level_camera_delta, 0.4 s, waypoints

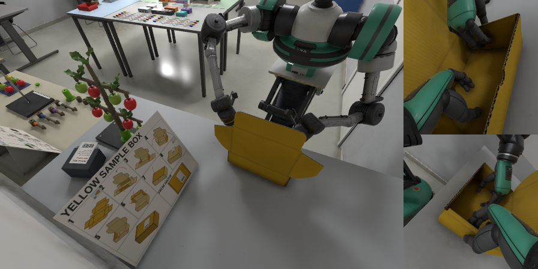R 124 670 532, -10 99 6, 88 12 -46, 4, tips 15 33 123, 23 53 122, 6 52 121, -11 46 60, -22 41 52. L 257 699 453, 0 100 -1, 95 0 30, 45, tips 15 -18 124, 24 -78 125, 6 -77 125, -9 -40 66, -21 -39 60. Base. Camera 1497, -5 75 66, 100 6 0

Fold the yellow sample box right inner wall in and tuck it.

R498501501486502473496t504539479i498494497m500498499r500499500l501500501 L500503501500500500501t503502500i500500500m500500500l500501500 B500500500
